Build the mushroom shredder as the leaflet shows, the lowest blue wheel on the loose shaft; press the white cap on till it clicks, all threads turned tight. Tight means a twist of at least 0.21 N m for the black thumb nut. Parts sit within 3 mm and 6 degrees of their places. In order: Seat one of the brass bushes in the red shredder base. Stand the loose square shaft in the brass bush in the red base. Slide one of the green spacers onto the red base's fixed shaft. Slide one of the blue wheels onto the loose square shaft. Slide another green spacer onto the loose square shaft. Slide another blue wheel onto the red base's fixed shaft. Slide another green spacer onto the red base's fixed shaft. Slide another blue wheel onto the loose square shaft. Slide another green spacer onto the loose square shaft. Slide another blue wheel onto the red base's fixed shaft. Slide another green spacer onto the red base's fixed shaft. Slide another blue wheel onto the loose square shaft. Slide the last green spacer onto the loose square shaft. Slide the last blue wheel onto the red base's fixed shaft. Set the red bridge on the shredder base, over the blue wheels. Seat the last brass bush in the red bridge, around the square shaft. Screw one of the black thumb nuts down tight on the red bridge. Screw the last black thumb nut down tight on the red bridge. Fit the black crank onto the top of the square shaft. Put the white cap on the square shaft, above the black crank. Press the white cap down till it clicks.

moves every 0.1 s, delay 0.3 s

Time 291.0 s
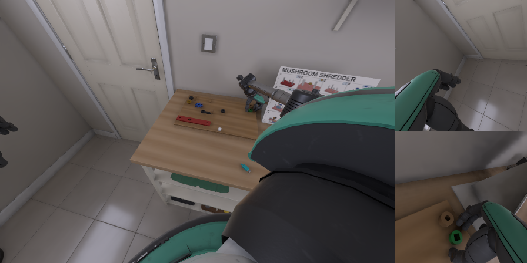C548 R588624410500600500597500526041t515519624i524575625m506575625r490540566l479539560e578556321 L391560293500600501560501420096t515512623i521394624m504394625r487393622l472396602e390563206 E463546

Rt500505500i500495500m500495500
Rt500499500i500498499m500501500
Rt501505499i499497499m500500499r500500499l500500499
Rt501509497i499496498m500498498r500500497l500500497
Rm500497499l501500497
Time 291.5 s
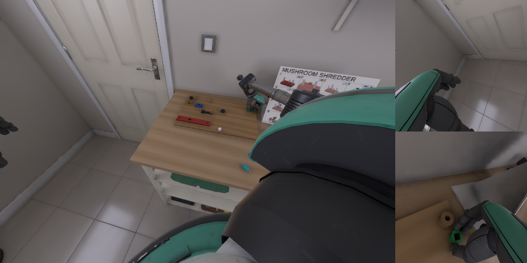C548 R588624410500600500597500526020t515528625i524564626m506562626r490540566l479539560e578556321 L391560293500600501560501420096t515512623i521394624m504394625r487393622l472396602e390563206 E463546

Ri499494499m500496499r500500497
Rr500500497l501501498
Rl501500498
Rr500500497l500500498
Rl500500498
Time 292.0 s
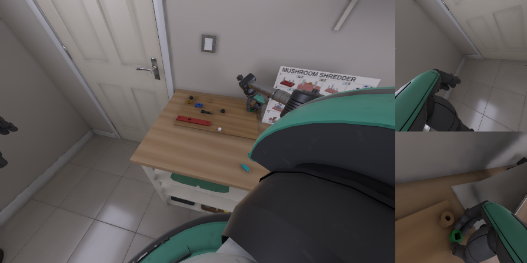C548 R588624410500600500597500526019t515529624i524564625m506562625r490540563l479539557e578556321 L391560293500600501560501420096t515512623i521394624m504394625r487393622l472396602e390563206 E463546

Rr500501497l500500498
R500501499
Rr500501498l500501498
hold
hold
R501491500i499494498r499501499l500501499
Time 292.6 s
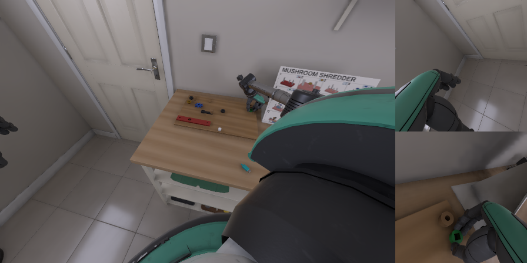C548 R588624410500600500597500526019t515529624i524564626m506562625r490541558l479540553e578556321 L391560293500600501560501420096t515512623i521394624m504394625r487393622l472396602e390563206 E463546

R501481500
R501471500500500501500
R500467500
R500469500
R500476500
R500487500
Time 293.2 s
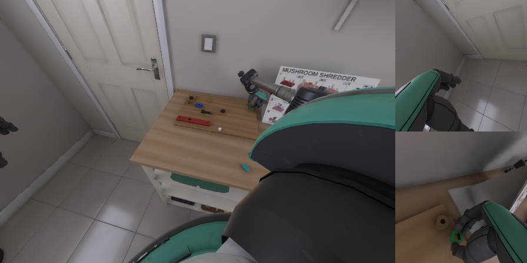C548 R588617410500600500597500526019t515528624i524563626m506562625r490542556l478542551e581552321 L391560293500600501560500420096t515512623i521394624m504394625r487393622l472396602e389563206 E463546

R500496500499500500500
hold
hold
hold
R498499500500498500500
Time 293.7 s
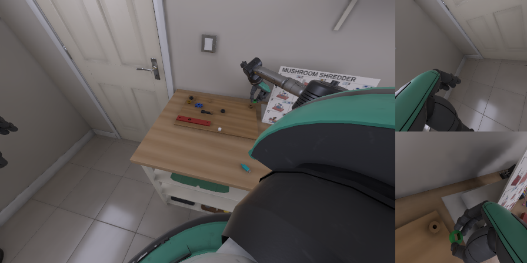C548 R588607410500600500597501525019t515528624i524563626m506562625r490542556l478542551e583549320 L391560293500600501560501420096t515512623i521394624m504394625r487393622l472396602e390563206 E463546

R495497500500494500500
R490494501500489500500e507501495
R486490502501484500500e510502492
R483484502501479501500e513500491
R482478503501475501500e514497491
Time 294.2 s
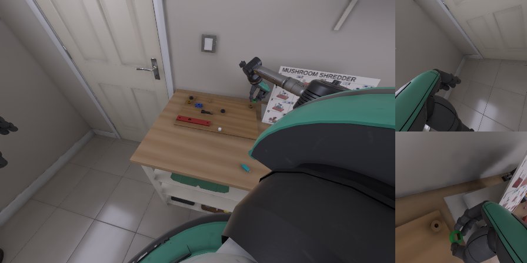C548 R586606410500600499595501531019t515528624i524563626m506562625r490542556l478542551e584548320 L391560293500600501560501420096t515512623i521394624m504394625r487393622l472396602e390563206 E463546

R483473503500474500500e513495491
R484469503500473500500e512495491
R486467503501474501500e511495492
R488467502501476501500e508497494
R490466501500478501500e505499495
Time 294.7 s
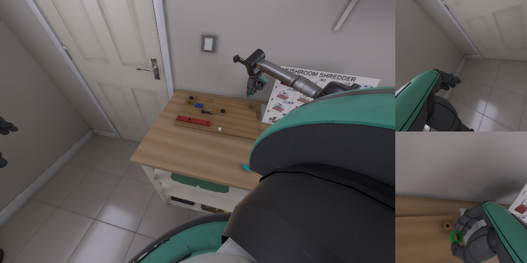C548 R577595411500600500573500568019t515528624i524563626m506562625r490542556l478542551e590548315 L391560293500600501560500420096t515512623i521394624m504394625r487393622l472396602e389563206 E463546

R492468501500480501500e502502497
R494471500501483500500e501502499
R496478500500487500500e500500500
R497486500500492500500e500499500
R499493500
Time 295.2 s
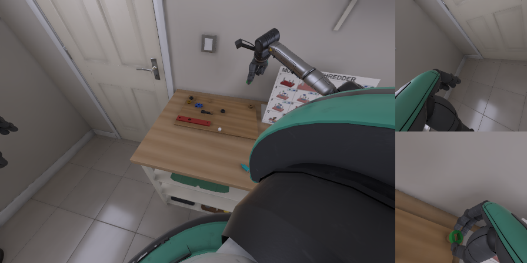C548 R571577412500600500539500592019t515528624i524563626m506562625r490542556l478542551e593547313 L391560293500600501560501420096t515512623i521394624m504394625r487393622l472396602e390563206 E463546

R500499499500499500500
hold
R500500500
hold
B497499494
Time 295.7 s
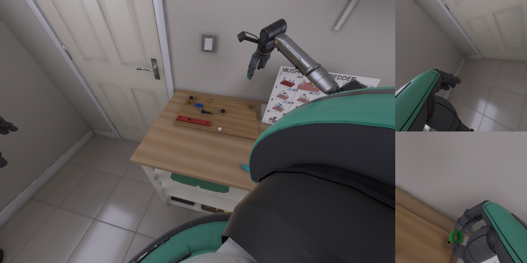C548 R570572412500600500529500596019t515528624i524563626m506562625r490542556l478542551e594546312 L391560293500600501560501420096t515512623i521394624m504394625r487393622l472396602e390563206 E463546

B491498482
B484496468
B478495455
B472494444
B467493435
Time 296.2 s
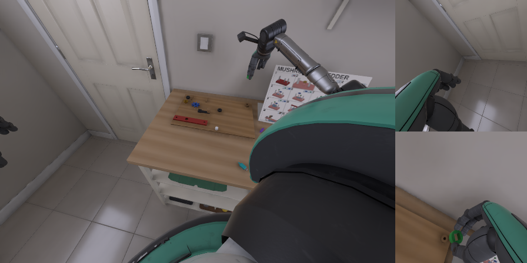C548 R570572412501600500529500596019t515528624i524563626m506562625r490542556l478542551e593546313 L391561293500600500560500420096t515512623i521394624m504394625r487393622l472396602e390563205 E463546

B465493430
Rt502509498r500501499 B464493428
B465493429
B467493433
B471494440
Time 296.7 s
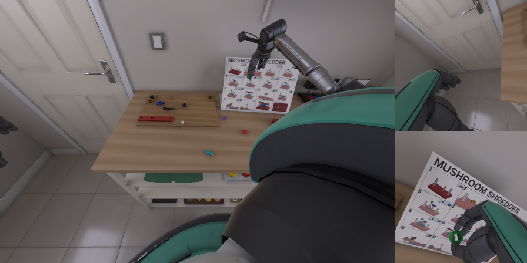C548 R570572412500600500529500596019t515528624i524563626m506562625r490542556l478542551e589546316 L391560293500600500560500420096t515512623i521394624m504394625r487393622l472396602e388563204 E463546

B475495450
B481496462
B488497475
hold
hold
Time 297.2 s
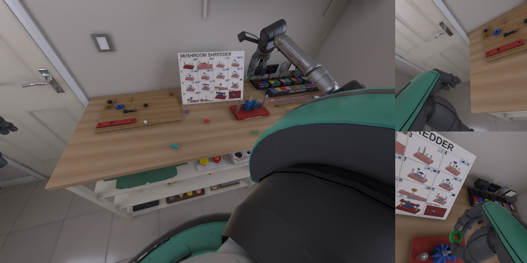C548 R569572412500600500529500596019t516528624i524563626m506562625r490543556l478542551e591546315 L391560293500600501560501420096t515512623i521394624m504394625r487393622l472396602e388563206 E463546

hold
hold
hold
hold
R503501499
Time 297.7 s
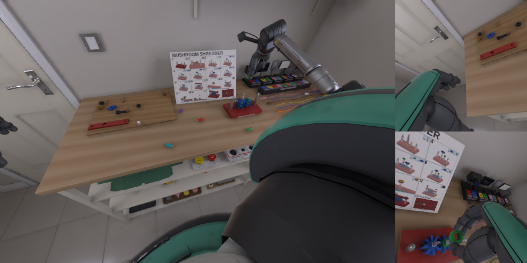C548 R570572412500600500529500596019t516528624i524563626m506561625r490543556l478542551e594546312 L391560293500600500560500420096t515512623i521394624m504394625r487393622l472396602e390563206 E463546

R502505500
R502518500
R501532500
R501538500e499518495
R501536500500501500500
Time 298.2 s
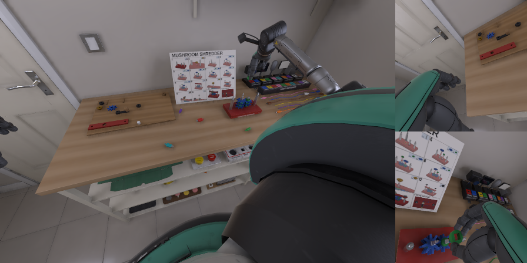C548 R570573412500600500529500596019t516528624i524563626m506561625r490543556l478542551e594547312 L391560293500600501560501420096t515512623i521394624m504394625r487393622l472396602e389563206 E463546

R500529500
R500520500t500508498
R500511499
hold
hold
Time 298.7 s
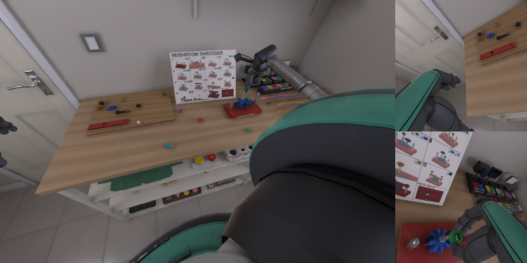C548 R570591412500600500529500596019t516528624i524563626m506561625r490543556l478542551e594554310 L391560293500600501560501420096t515512623i521394624m504394625r487393622l472396602e389563206 E463546

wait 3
R499499500
hold
R500499500
hold
R500499500
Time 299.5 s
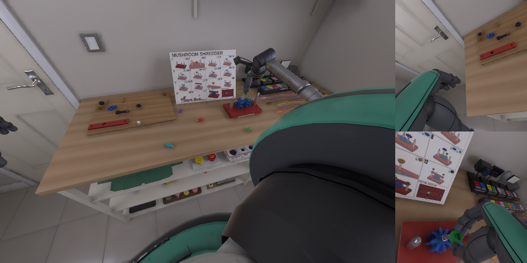C548 R570593412500600500529500596019t515528624i524563626m506562625r490543556l478542551e594555309 L391560293500600501560501420096t515512623i521394624m504394625r487393622l472396602e390563206 E463546

hold
R499502502
R497506504500499501500
R497511504500498501500
R498516502
R499518501t502508498
R500518500
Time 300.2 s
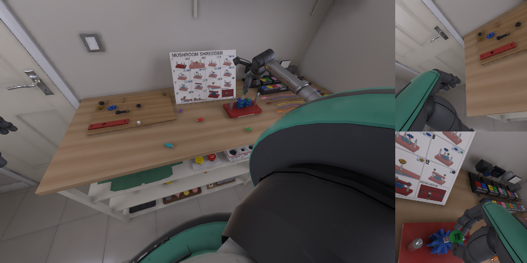C548 R570594413499600500528500596019t515528624i524563626m506562625r490543556l478542551e593555310 L391560293500600501560501420096t515512623i521394624m504394625r487393622l472396602e390563206 E463546

R501514500e498507498
R500510499e498507498
R500506499
R500502500
hold
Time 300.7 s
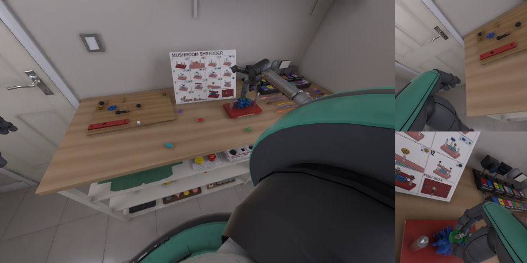C548 R569603414499600500528500596019t516528624i524563626m506561625r490543556l478542551e592558310 L391560293500600501560501420096t515512623i521394624m504394625r487393622l472396602e389563206 E463546

hold
hold
R500500500500499499500
R501501500501498499500
R501503500
R500505500500499500500
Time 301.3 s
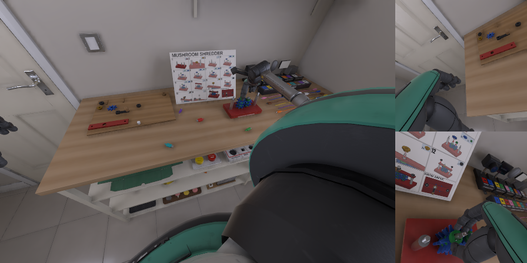C548 R569604414499600500528500596019t516528624i524563626m506561625r490543556l478542551e591559309 L391560293500600501560501420096t515512623i521394624m504394625r487393622l472396602e390563206 E463546

hold
hold
hold
R501503500500499500500t500508499
R500502500500498500500
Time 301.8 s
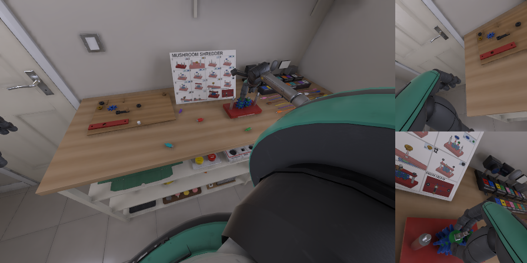C548 R570605414500600501525499597019t516528624i524563625m506561625r490543556l478542551e592559309 L391560293500600501560501420096t515512623i521394624m504394625r487393622l472396602e390563207 E463546

R500502499
R501503499499498500500
hold
R501502500500500500500
R502502500500502500500
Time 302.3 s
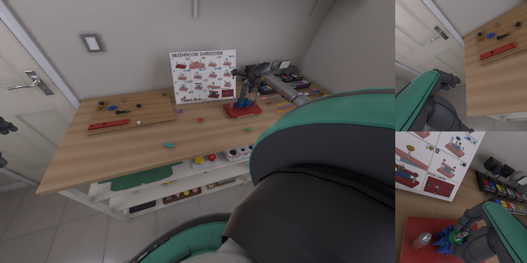C548 R569605414500600501523499597019t515528624i524563625m506561624r490543556l478542551e592559309 L391560293500600501560501420096t515512623i521394624m504394625r487393622l472396602e390563207 E463546

R501503500500503500500
R500503501500504500500
R499503501499504499500
R499503500499503499500
R499503500500502500500
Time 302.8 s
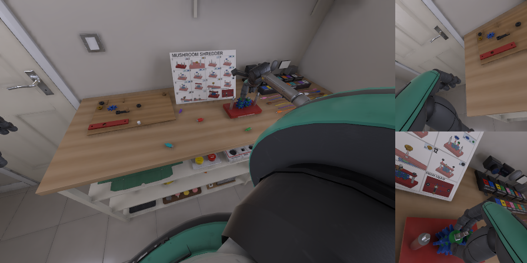C548 R570605414500600501525499597019t515528624i524563625m506561624r490543556l478542551e592559309 L391560293500600501560501420096t515512623i521394624m504394625r487393622l472396602e390563207 E463546

R500503499
R500502498500499500500
R501502499499497500500
R501502500499496500500t502509498m500498500
R501502500500497500500
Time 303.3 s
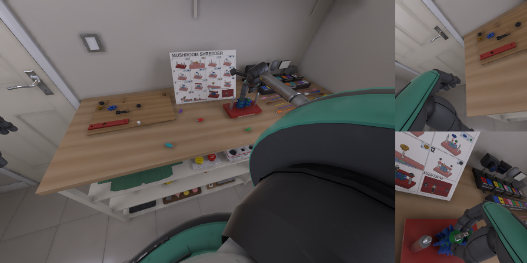C548 R569605414500600501529499596019t514528624i524563625m506561625r490543556l478542551e591560310 L391560293500600501560501420096t515512623i521394624m504394625r487393622l472396602e390563207 E463546

hold
hold
hold
R500503500500499500500
R500503500500498500500
R500502499499497500500
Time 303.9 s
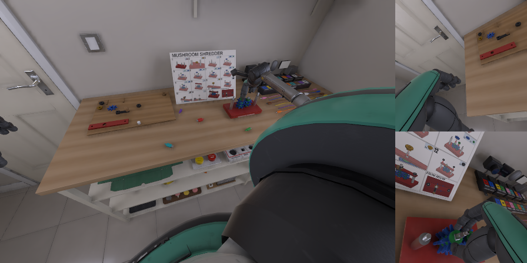C548 R570605414500600501525499597019t515528624i524563625m506561625r490543556l478542551e592559309 L391560293500600501560501420096t515512623i521394624m504394625r487393622l472396602e390563207 E463546

R501502499499497500500
hold
R502503500500500500500
R502503500500503500500
R501503501500505500500
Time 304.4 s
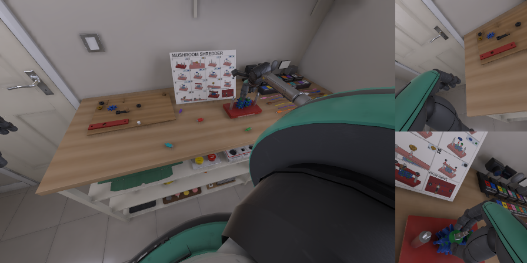C548 R570605414500600501521499598019t515528624i524563625m506561625r490543556l478542551e593559309 L391560293500600501560501420096t515512623i521394624m504394625r487393622l472396602e390563206 E463546

R500503502499506500500
R499503502499507500500
R498503501499506500500
R498503499500504500500e497505500
R499503498500500500500
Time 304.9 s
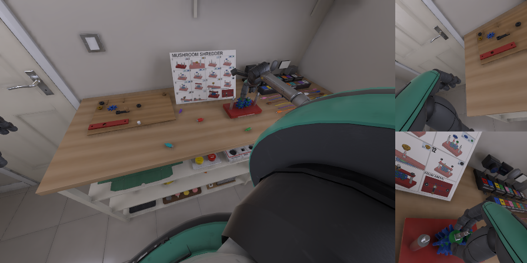C548 R570605414500600500528499596019t515528624i524563625m506561625r490543556l478542551e592559310 L391560293500600501560501420096t515512623i521394624m504394625r487393622l472396602e390563207 E463546

R500503497500497500500
R501502499500495500500
R502502500500494500500
hold
R501502500
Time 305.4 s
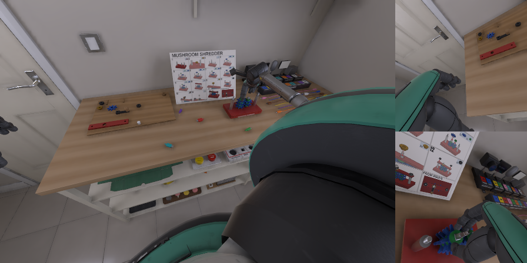C548 R569605414500600501529499596019t515528624i524563625m506561625r490543556l478542551e591560310 L391560293500600501560501420096t515512623i521394624m504394625r487393622l472396602e390563207 E463546

hold
hold
R500502500499498500500
R499502500499496500500
R500502499500496500500
R501502498500496500500
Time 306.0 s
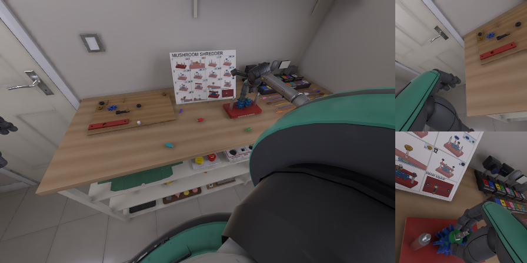C548 R570605414500600501525499597019t516528624i524563625m506561625r490543556l478542551e592559309 L391560293500600501560501420096t515512623i521394624m504394625r487393622l472396602e390563206 E463546

R502502499
R502502499500500500500
R502502501500504500500
R502502502499507500500
R500503502499509500500
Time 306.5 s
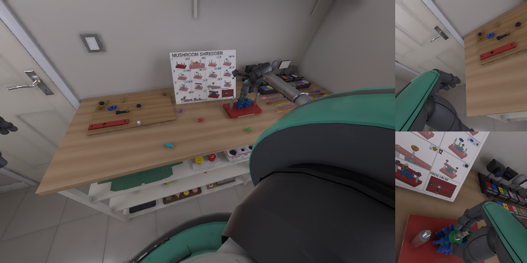C548 R570605414500600501519499598019t516528624i524563625m506561625r490543556l478542551e593558309 L391560293500600501560501420096t515512623i521394624m504394625r487393622l472396602e390563206 E463546

R498503502500510500500
R497503501500508499500
R497503499499505499500
R498503498499501500500
R500503497500496500500
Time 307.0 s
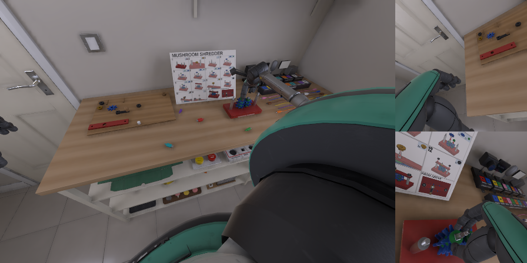C548 R570605415500600501533499595019t515528624i524563625m506561625r490543556l478542551e591559310 L391560293500600501560501420096t515512623i521394624m504394625r487393622l472396602e390563207 E463546

R502502498500493500500e505501495
R502502500500492501500
R502502501500494500500
hold
hold
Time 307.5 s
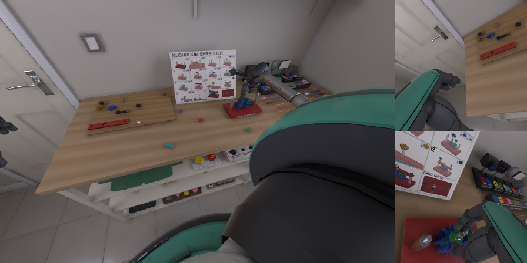C548 R569605414500600501528499596019t515528624i524563625m506561625r490543556l478542551e591559310 L391560293500600501560501420096t515512623i521394624m504394625r487393622l472396602e390563206 E463546

hold
Rt500504499i500498499m500499499
R500501500t500499500i500499500m500499500
R500499500i500501500m500501500
R500496500t500499500i500502500m500502500
R501486500499500501500t500498500i500503500m500503500
R499475499t500497500i500503500m500503500
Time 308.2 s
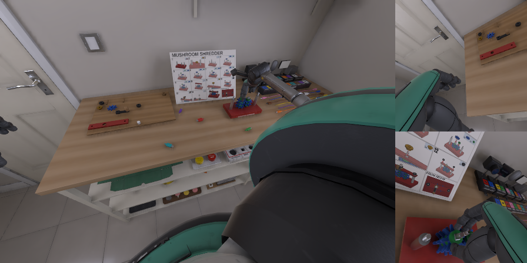C548 R570605414501600501525499597021t515527624i524564625m506561625r490543556l478542551e592559309 L391560293500600501560501420096t515512623i521394624m504394625r487393622l472396602e390563207 E463546

R491464496499503500500t500492500i500508500m500510500r500499504l500499503
R482459492499508500500t500488500i500513500m500515500r500499503e498490506
R469467487499513500500t500485500i500516500m500518500r500498506l501498506e492497508
R460480482499516500500t500490500r500499504l501499503e485505511
R455486480499518500500l500500503
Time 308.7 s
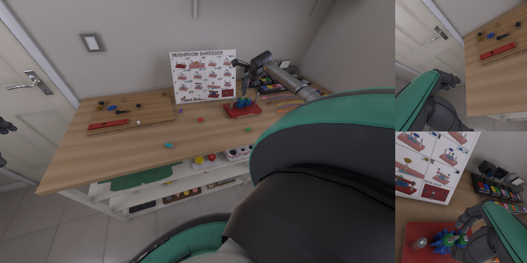C548 R567593413500600500528500596034t515521625i524571626m506569625r490542558l478541552e593555310 L391560293500600501560501420096t515512623i521394624m504394625r487393622l472396602e389563206 E463546

R454486480499518500500m500502500r500500502l500500502e476505517
R454486480499518499500r500500502e474498519
R456486481499518499500r500500502e472495520
R462487484500515500500r500500502l501500501e475493517
R470491487499512500500r500500502e479494513
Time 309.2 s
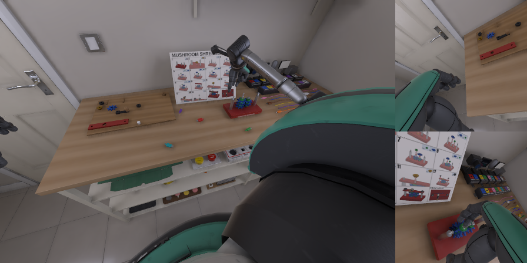C548 R546583403499600500557501582061t515509625i524584626m506584625r490541563l478540558e585556317 L391560293500600501560501420096t515512623i521394624m504394625r487393622l472396602e390563206 E463546

R483494492499507500500e486496508
Rl500499501
hold
hold
hold
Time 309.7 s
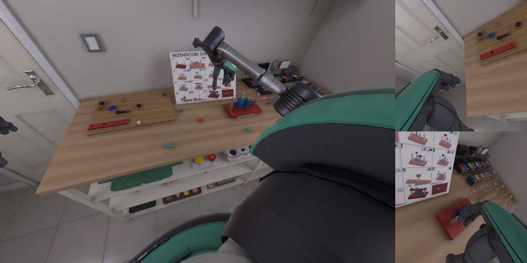C548 R531578396500600500574500568061t515509625i524584626m506585625r490541566l479540559e574553324 L391560293500600501560500420096t515512623i521394624m504394625r487393622l472396602e390563206 E463546

hold
B502501502
B506504509
B513508520
B519512530
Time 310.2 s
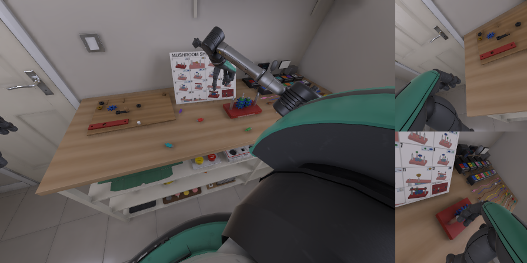C548 R530578396499600500573501568061t515509625i524584626m506585625r490541566l478539560e573553324 L391560293500600501560501420096t515512623i521394624m504394625r487393622l472396602e390563206 E463546

B525515539
B529518547
B533521553
B535523557
B537524560
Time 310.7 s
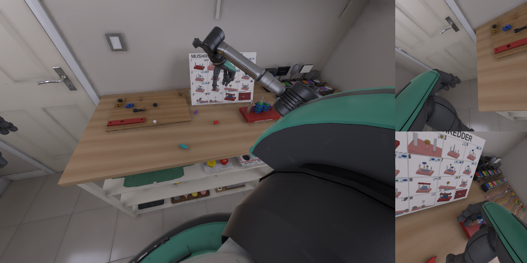C548 R530578396499600500573501568061t515509625i524584626m506585625r490541566l478539560e576553322 L391560293500600501560501420096t515512623i521394624m504394625r487393622l472396602e391563208 E463546

B537525561
B537524559
B535523556
B532521551
B527518544
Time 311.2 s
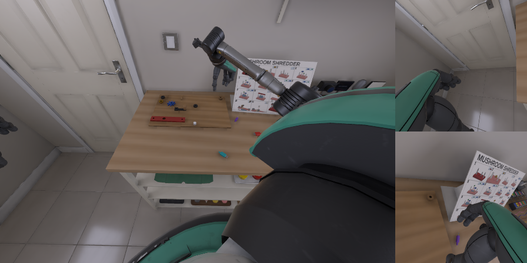C548 R531578396499600499573501568061t515509625i524584626m506585625r490541566l478539560e578553322 L391560293500600501560500420096t515512623i521394624m504394625r487393622l472396602e391563208 E463546

B522514536
B517510528
B511506518
hold
hold
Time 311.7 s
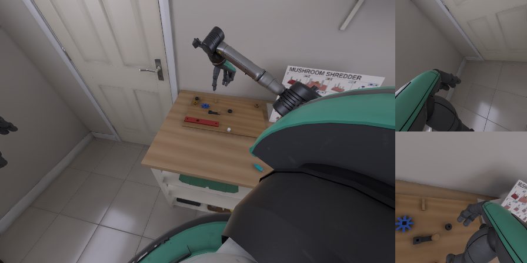C548 R531578396500600499573501568061t515509625i524584626m506585625r490541566l478539560e576553323 L391560293500600501560500420096t515512623i521394624m504394625r487393622l472396602e391563207 E463546

hold
hold
hold
hold
hold
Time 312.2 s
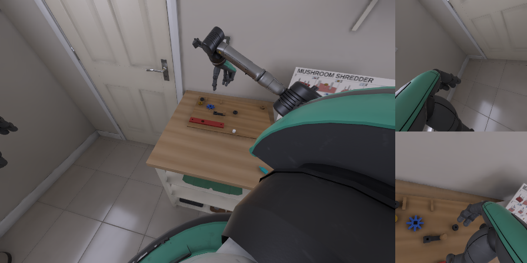C548 R530578396499600500573501568061t515509625i524584626m506585625r490541566l478539560e572553325 L391560293500600501560501420096t515512623i521394624m504394625r487393622l472396602e389563207 E463546

hold
hold
hold
R498511506e499498501
R497523513e497495503
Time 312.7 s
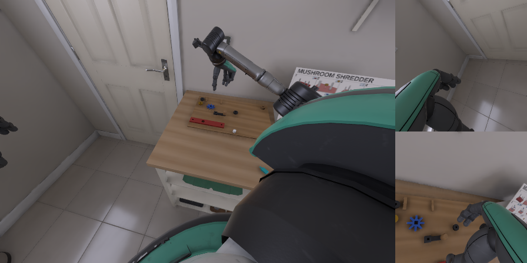C548 R531578396499600499573501568061t515509625i524584626m506585625r490541566l478539560e573553324 L391560293500600501560500420096t515512623i521394624m504394625r487393622l472396602e390563206 E463546

R496532520e494493505
R496538524501500499500e488499505
R495541526
R495541527
R495542524
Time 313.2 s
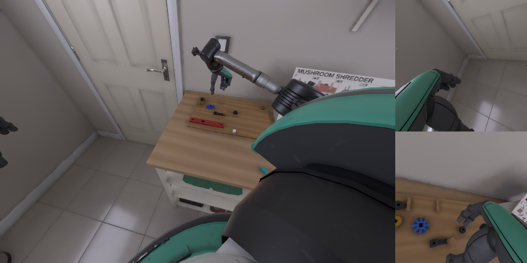C548 R529589403500600499573501568061t515509625i524584626m506585625r490541566l478539560e572551326 L391560293500600501560501420096t515512623i521394624m504394625r487393622l472396602e390563206 E463546

R495541520
R497535513e483504502
R499525506
R501513502
hold
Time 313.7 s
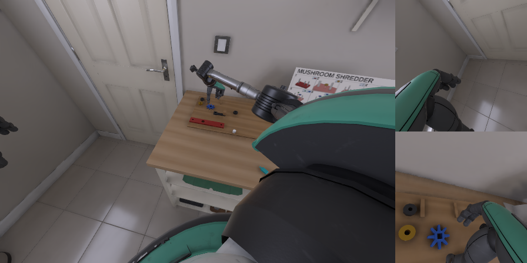C548 R527612415500600499573501568061t515509625i524584626m506585625r490541566l478539560e558557328 L391560293500600501560501420096t515512623i521394624m504394625r487393622l472396602e390563206 E463546

R500500499
hold
R500500500
R500502501
R500504501
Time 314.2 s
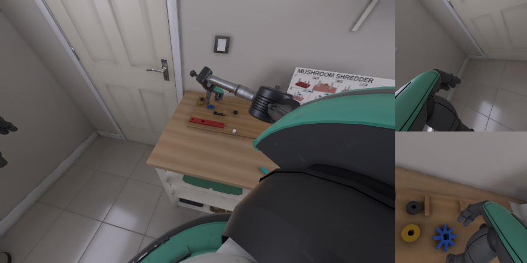C548 R527617416500600500573500568061t515509625i524584626m506585625r490541566l478539560e556557329 L391560293500600501560501420096t515512623i521394624m504394625r487393622l472396602e389563206 E463546

R500504501
R500504502
R500505502
R500505502501501500500
R500504501
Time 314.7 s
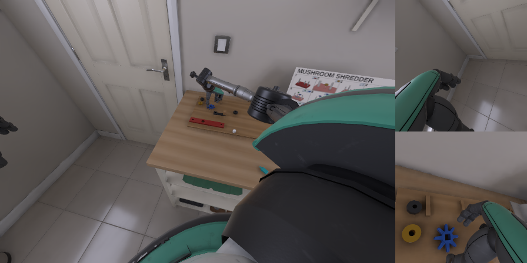C548 R527618417500600500573500568061t515509625i524584626m506585625r490541566l478539560e555558329 L391560293500600501560501420096t515512623i521394624m504394625r487393622l472396602e390563206 E463546

R500504501
R500505501
R500505501e497497502
R500504500
R501504500
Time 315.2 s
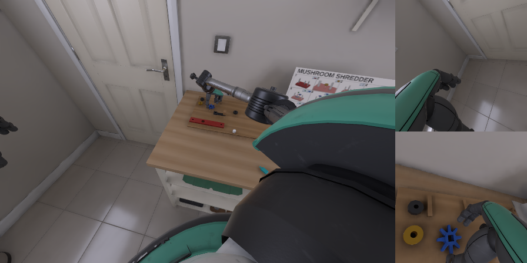C548 R527621418500600500574500568061t515509625i524584626m506585625r490541566l478539560e553558329 L391560293500600501560501420096t515512623i521394624m504394625r487393622l472396602e390563206 E463546

R501505499
R500505500
R500505500
R500505500
R500500500
